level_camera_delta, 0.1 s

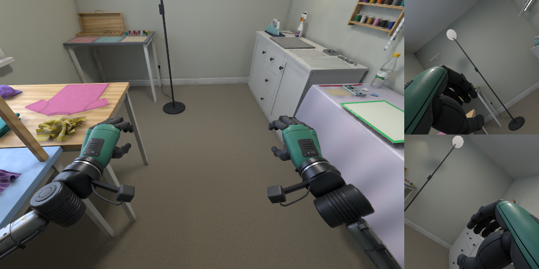R 198 326 367, -8 62 78, -6 -79 62, 44, tips 15 17 124, 21 77 126, 4 76 126, -12 77 122, -27 79 109. L -205 326 370, 7 62 78, -7 78 -62, 28, tips 15 -25 124, 21 -68 125, 4 -68 125, -12 -69 122, -27 -71 109. Base. Head 0 32. Camera 1280, 0 65 76, 100 0 0

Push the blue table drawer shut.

R500500500500500500499t500500500i500500500m499500500r500500500l500500500 L500500500t500500500i500500500m500501500l500500500 B540480504 E499500
